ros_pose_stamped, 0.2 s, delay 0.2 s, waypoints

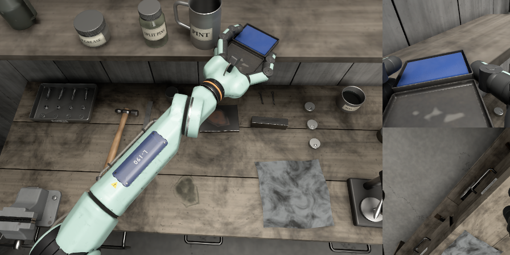R 576 69 297, 0 0 -100, 0 100 0, 152, tips 0 -92 177, 15 90 178, -15 90 178. L 1015 532 461, 94 31 -16, 29 -95 -13, 91, tips 0 42 179, 15 -66 178, -15 -76 177. Camera 640 193 1022, 19 39 -90, 85 -53 -5
right_pose: {position: {x: 0.5762, y: 0.0688, z: 0.2972}, orientation: {x: 0.000, y: 1.000, z: 0.000, w: 0.000}}
right_gripper: {position: 0.1523}
right_thumb: {thumb_x: 0.0000, thumb_y: -0.0918, thumb_z: 0.1767}
right_index: {index_x: 0.0152, index_y: 0.0901, index_z: 0.1782}
right_middle: {middle_x: -0.0152, middle_y: 0.0901, middle_z: 0.1782}
left_pose: {position: {x: 1.0150, y: 0.5323, z: 0.4608}, orientation: {x: -0.757, y: -0.071, z: -0.633, w: 0.146}}
left_gripper: {position: 0.0905}
left_thumb: {thumb_x: 0.0000, thumb_y: 0.0416, thumb_z: 0.1790}
left_index: {index_x: 0.0152, index_y: -0.0665, index_z: 0.1782}
left_middle: {middle_x: -0.0152, middle_y: -0.0763, middle_z: 0.1768}

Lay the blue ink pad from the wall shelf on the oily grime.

right_pose: {position: {x: 0.5757, y: 0.0690, z: 0.2968}, orientation: {x: 0.000, y: 1.000, z: 0.000, w: 0.000}}
left_pose: {position: {x: 1.0103, y: 0.5294, z: 0.4655}, orientation: {x: -0.758, y: -0.073, z: -0.632, w: 0.145}}
left_gripper: {position: 0.0743}
left_thumb: {thumb_x: 0.0000, thumb_y: 0.0138, thumb_z: 0.1723}
left_index: {index_x: 0.0152, index_y: -0.0668, index_z: 0.1782}
left_middle: {middle_x: -0.0152, middle_y: -0.0452, middle_z: 0.1794}
